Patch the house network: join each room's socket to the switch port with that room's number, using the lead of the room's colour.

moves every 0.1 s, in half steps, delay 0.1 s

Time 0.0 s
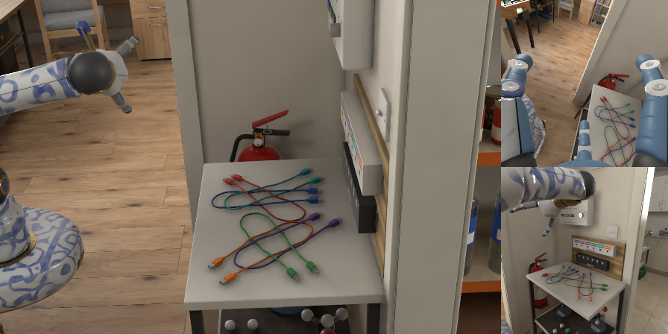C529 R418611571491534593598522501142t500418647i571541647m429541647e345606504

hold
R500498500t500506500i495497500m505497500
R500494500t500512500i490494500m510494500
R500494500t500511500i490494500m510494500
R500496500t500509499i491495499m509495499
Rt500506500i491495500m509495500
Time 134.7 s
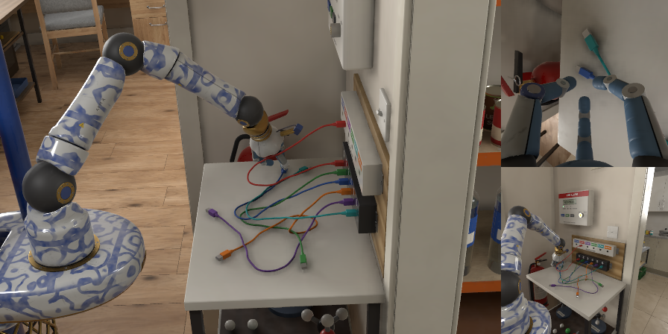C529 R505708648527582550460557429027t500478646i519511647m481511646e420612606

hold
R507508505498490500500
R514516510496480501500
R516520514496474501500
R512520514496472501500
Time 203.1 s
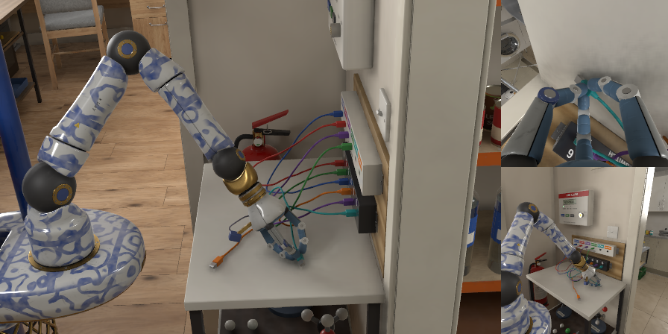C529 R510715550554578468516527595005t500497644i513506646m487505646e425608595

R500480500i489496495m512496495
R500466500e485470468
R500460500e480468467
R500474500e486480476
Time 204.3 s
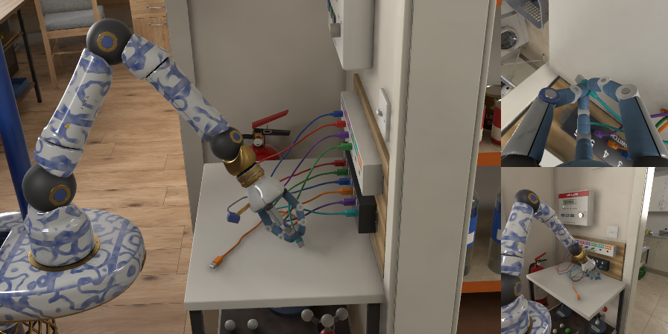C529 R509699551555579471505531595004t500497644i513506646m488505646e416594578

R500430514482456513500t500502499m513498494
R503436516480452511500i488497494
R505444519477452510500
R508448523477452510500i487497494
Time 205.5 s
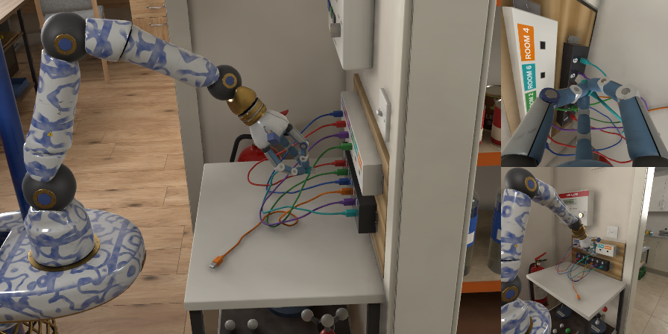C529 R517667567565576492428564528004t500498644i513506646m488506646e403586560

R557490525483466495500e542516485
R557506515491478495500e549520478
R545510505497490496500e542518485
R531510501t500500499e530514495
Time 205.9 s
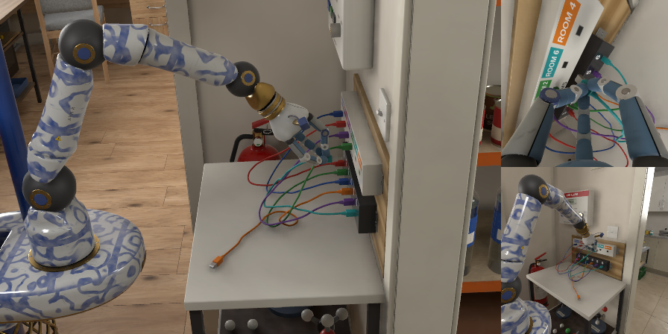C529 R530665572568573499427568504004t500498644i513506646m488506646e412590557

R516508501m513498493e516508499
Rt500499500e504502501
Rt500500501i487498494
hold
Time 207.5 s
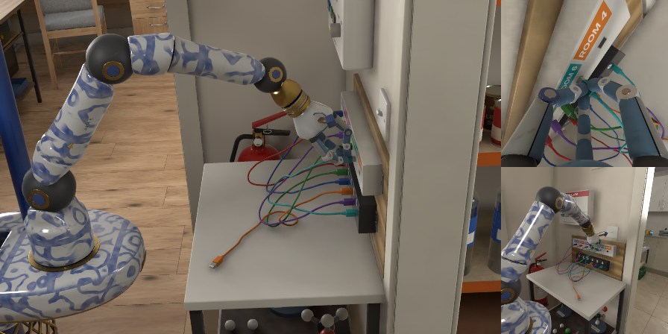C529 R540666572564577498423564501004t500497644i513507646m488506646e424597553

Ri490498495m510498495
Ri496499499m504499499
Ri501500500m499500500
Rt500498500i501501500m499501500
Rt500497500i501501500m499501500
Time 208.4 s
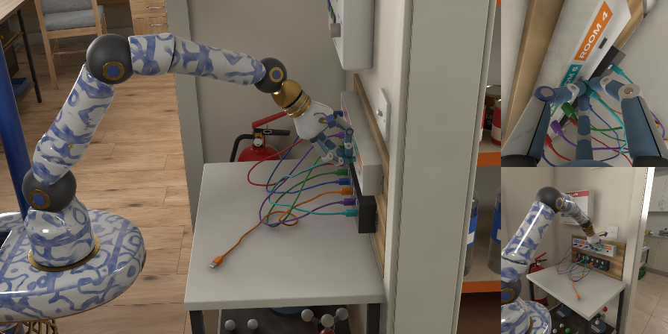C529 R541666572564577498423564501016t500490645i517509646m483508646e425597553

Rt500493501i500501500m499502500
Ri498500500m502500500
Rt500496501
R500500500500500498500t500496502
R494504499500500486500t500495502
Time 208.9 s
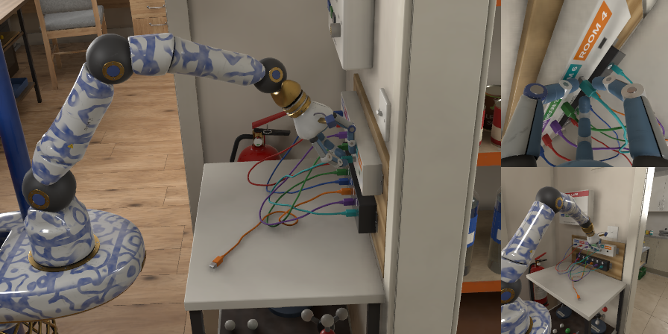C529 R540666572564577498423564501023t500483645i518510646m482511646e424597553

R486510498498500474500
R484510499498498474500
R488510498498498478500t500501500
R491510497499500480500
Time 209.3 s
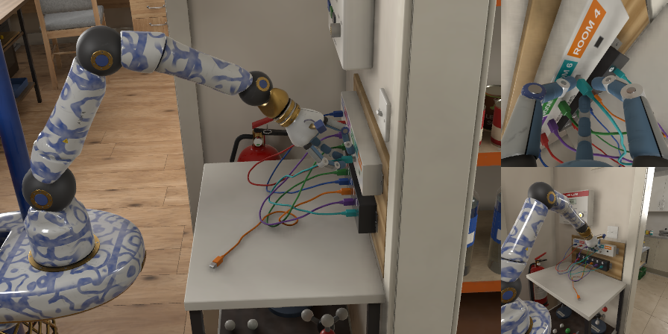C529 R538667572575566498434575500025t500478647i517510646m482510646e419593558

R490502502500498486500
R492498503501498496500
hold
R501500496500502500500
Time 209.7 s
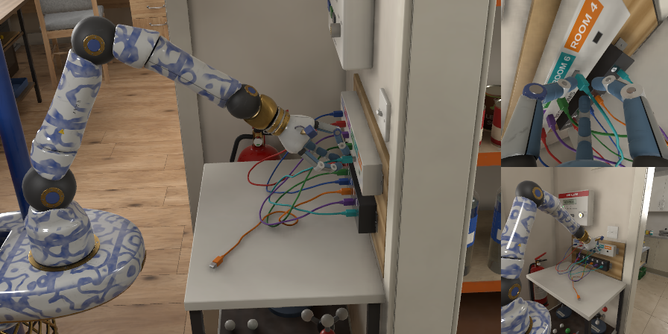C529 R536668572581559500441581499024t500480647i517510646m482510646e415592568

Rt500506500i496497501m503498501
hold
Rt500506500i496497500m504498500
Rt500506500i494497500m505497500
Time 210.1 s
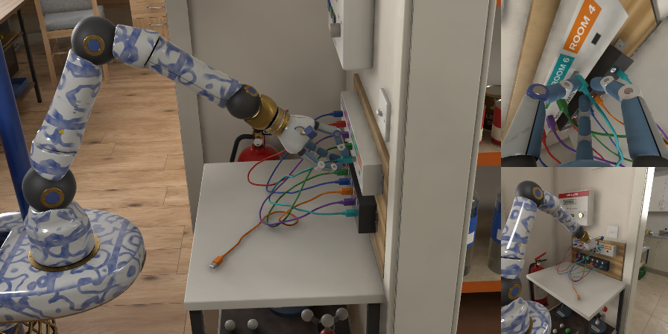C529 R536668572581559499441581499018t500484647i515509647m484509647e415592569

Ri495497500m505497500
Rt500501500m505497500
Rt500507496i492495495m508495495
Rt500515491i482489487m518489487
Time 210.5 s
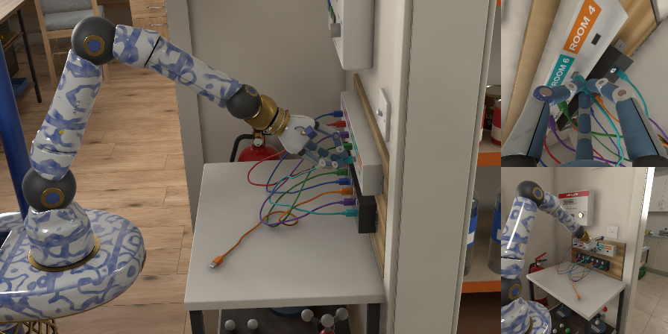C529 R536668572581559499441581499009t500489647i510506648m488507648e415592569

R504498499t500517490i479488484m521488484
R510496500t500510495i484491490m515493491
R518494499t500504499i489494494m511495495
R524496500t500503499i490495494m510496495
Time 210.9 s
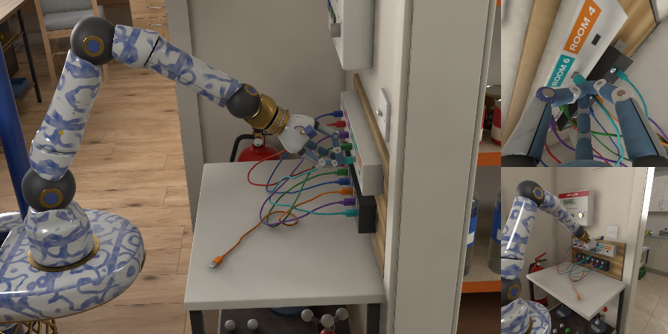C529 R536668572581559499441581499000t500497643i507504645m491504645e415592568

R526500500t500499501i495497497m505498498
R530502499
R526502498
Ri493494497
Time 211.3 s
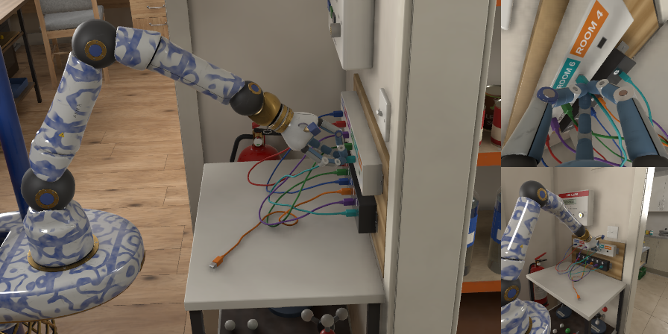C529 R539667572581559499441581499003t500496644i509507646m489507646e417593564

hold
hold
R520500499
R522498500
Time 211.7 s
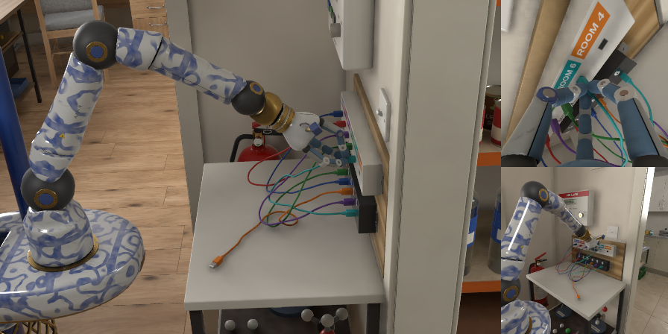C529 R539667572580559499441580499004t500496644i510508647m489508646e417593564

hold
hold
hold
R522500498
R524498500
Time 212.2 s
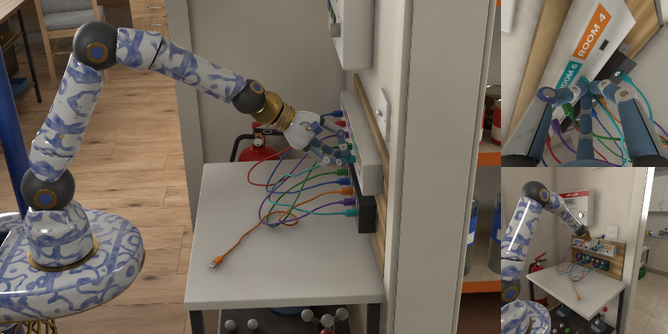C529 R539666572580560499440580499006t500496644i509510647m489510647e418593563

hold
hold
hold
R512502500
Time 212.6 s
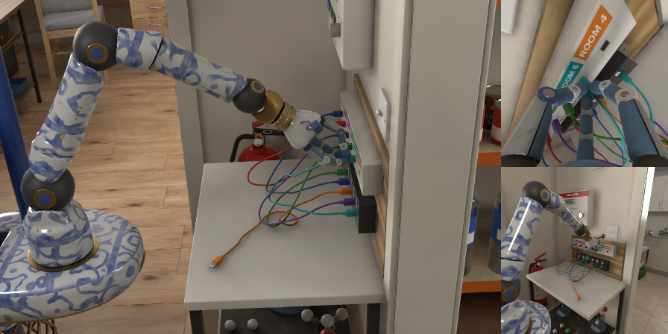C529 R539666572580560499440580499007t500496644i509511647m489511647e418593562

R500502500i492491495
R500500500t500496501i496494497m504495497
Rt500488502i504500499m497500499
Rt500484502i509503500m493503500
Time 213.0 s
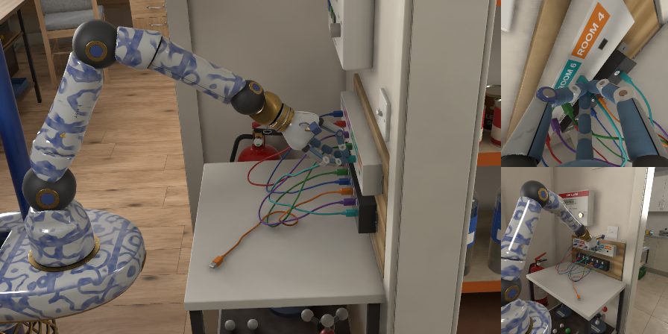C529 R539666572581559499441581499005t500493645i509507647m489507646e416592564

Ri510503501m492504501
Ri508503501
Ri503502500
Rm499500500
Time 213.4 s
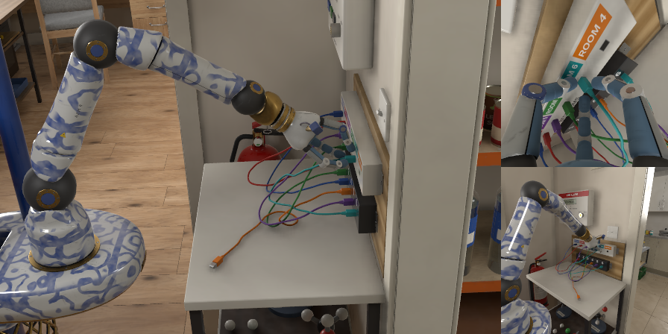C529 R539666572581559499441581499026t500479646i518510647m482511647e417592564

R498496500
R484482501500504500500m501500500
R465468499500510502500
R443466499501526504500
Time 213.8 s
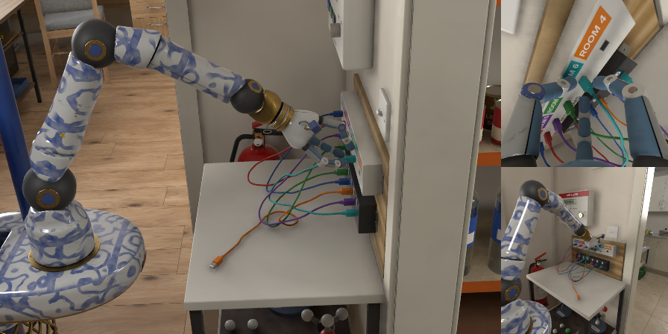C529 R537664572581559497441581501027t500479646i519511647m481511647e412590564

R428478495501542506500
R429502497501550506500
R436524494501552506500
R446536492501554506500
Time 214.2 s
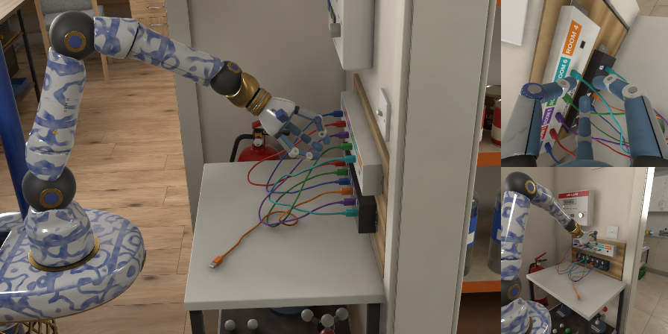C529 R524660571576561478441579517027t500479646i519511647m482511647e405588566

R450540492501554508500
R454540493503554508500
R454542493503556506500
R457540495503556506500
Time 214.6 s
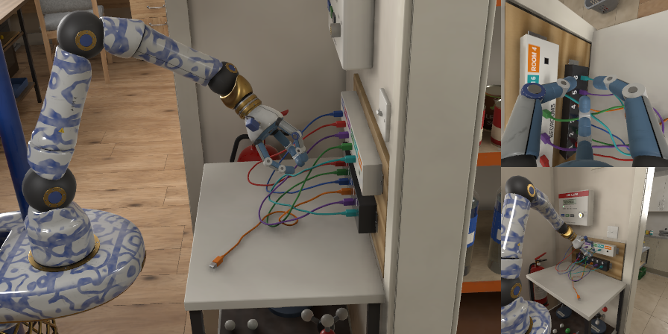C529 R511669568556566449451576544027t500479646i519511647m482511647e410591574

R459538495505554505500
R458538493505556505500
R460538492505556503500
R460538492507554503500
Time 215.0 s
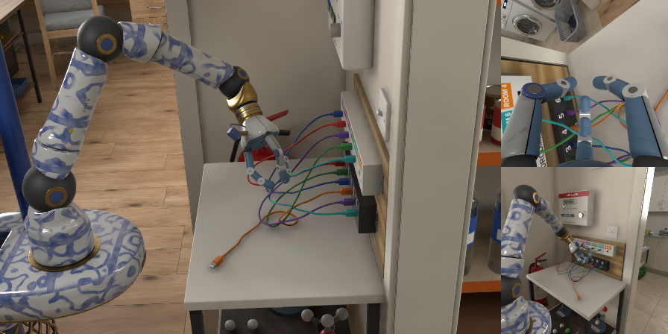C529 R501678567529569434472572563027t500479646i519511647m482511647e418596580

R458538491507554503500
R458538489506554501500
R458540491506554501500
R454540489506554501500
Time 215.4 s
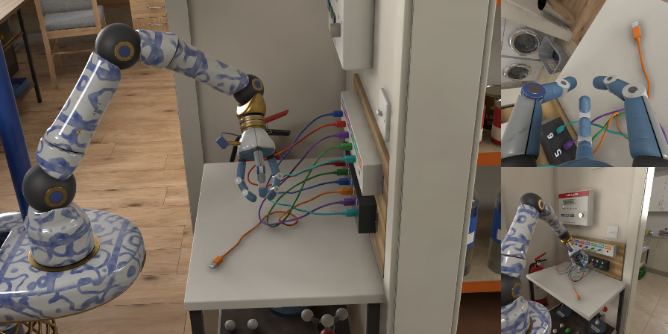C529 R491686565501572431500569572027t500479646i519511647m482511647e425601582

R451544488506552501500
R449548486506550499500
R445550485506550499500
R449550486504540499500
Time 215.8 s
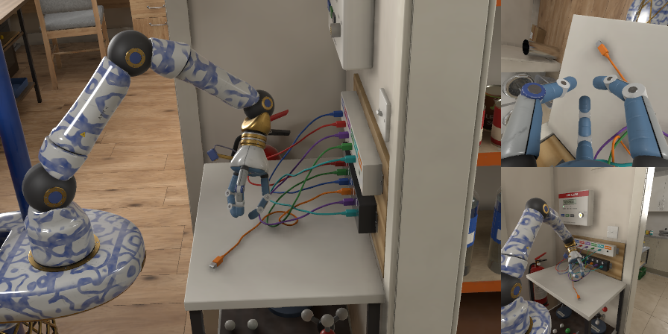C529 R480695562478575438525566571027t500479646i519511647m482511647e429604582

R459548486502526500500
R472542488502514500500
R485530492
R493516495
